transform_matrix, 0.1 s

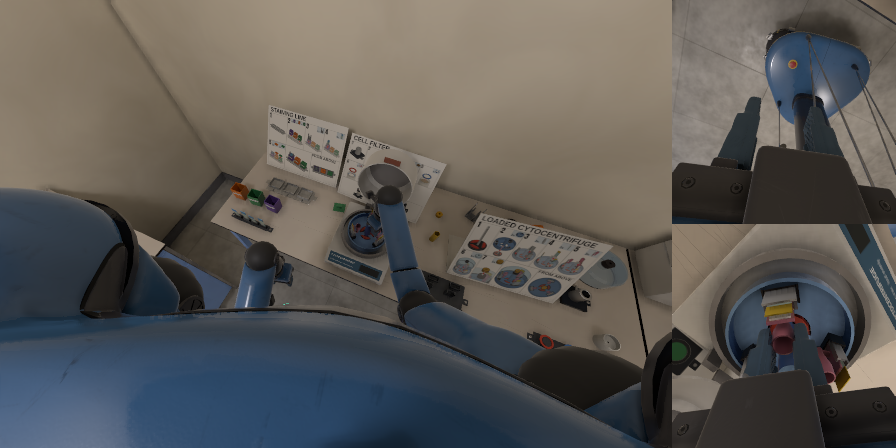R 503 -65 178, 0 -1 -100, -76 65 -1, 20. L 236 223 221, 0 0 -100, 6 -100 0, 44. Base. Camera 93 13 954, 46 10 -88, 20 -98 0
right matrix: -0.650 -0.760 0.005 0.503 -0.760 0.650 -0.012 -0.065 0.006 -0.011 -1.000 0.178; gripper: 0.020
left matrix: 0.998 0.060 -0.004 0.236 0.060 -0.998 -0.001 0.223 -0.004 0.000 -1.000 0.221; gripper: 0.044
base: 0.000 0.000 0.000

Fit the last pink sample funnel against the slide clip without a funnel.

right matrix: -0.651 -0.759 0.005 0.503 -0.759 0.650 -0.012 -0.065 0.006 -0.012 -1.000 0.173; gripper: 0.014
